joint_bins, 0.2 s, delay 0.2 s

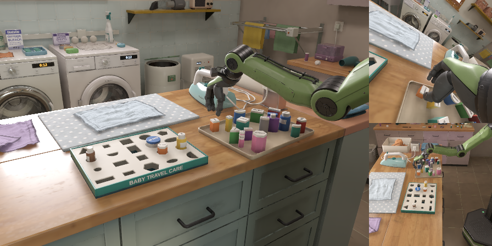R joints 38 21 68 -74 29, 656 -386 84, 1 1 -100, 80 -60 0, 34, tips 15 22 125, 24 71 125, 6 71 126, -10 40 66. Torso joints 773. Base. Camera 214 550 467, 47 -79 -39, -85 -52 2

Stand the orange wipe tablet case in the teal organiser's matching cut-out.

128 128 128 128 128 91 128 128 128 128 128 128 128 128 128 128 128 128 128 128 128 128
